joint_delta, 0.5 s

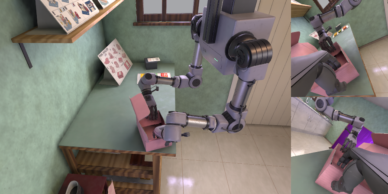R joints -1 -5 106 52 -101 -80, 361 -73 858, -1 32 -95, -3 95 32, 47, tips 16 17 124, 23 79 125, 5 79 125, -13 76 122, -34 75 110. L joints -6 -1 116 43 -101 -73, 348 138 863, 1 -11 -99, -9 99 -11, 36, tips 15 -23 124, 23 -70 125, 5 -76 125, -13 -73 122, -34 -74 109. Torso joints 532. Base. Camera 553 811 1653, -13 -80 -58, -98 19 -4

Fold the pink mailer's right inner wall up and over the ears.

R500501498500501499499t499500500i501500500m500499500r500499500l500501500 L472677517807627549502t499502501i500498500m500503500r500500500l501500500 B500500500
